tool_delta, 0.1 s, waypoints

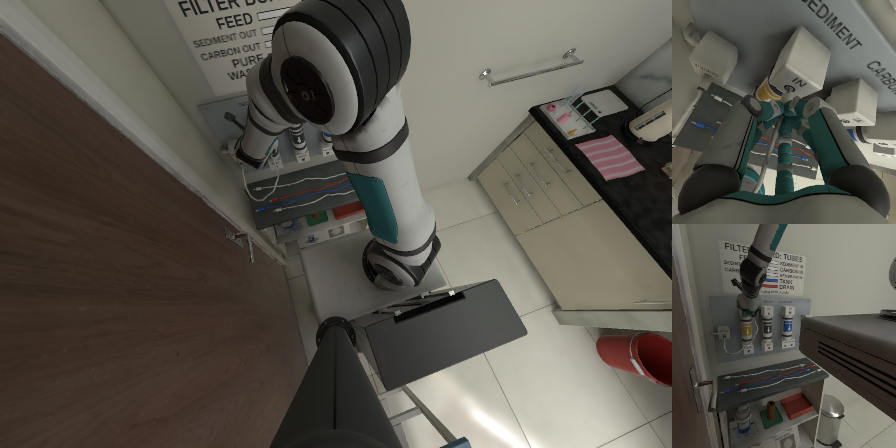R -250 611 559, -18 63 75, 97 24 4, 7, tips 0 -12 145, 10 -4 145, 5 8 145, -7 12 146, -12 -7 146. Base. Camera 1013, 0 93 36, 100 0 0

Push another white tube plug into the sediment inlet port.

R502498504499500500493t500502499i496502498m498496498r503493496l505504497 B500500500
